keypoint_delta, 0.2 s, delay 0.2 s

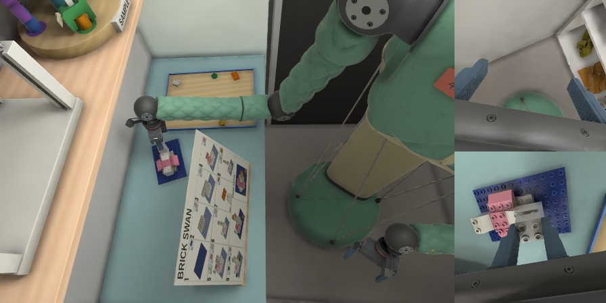R -381 938 470, -10 98 -18, -28 14 95, 30. L 373 1059 -1, -32 86 -39, -78 0 63, 110. Base. Camera 1049, -10 91 41, 99 11 0

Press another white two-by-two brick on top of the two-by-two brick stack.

R493502487500507544517497488 L500500500499501500499500500 B500500500
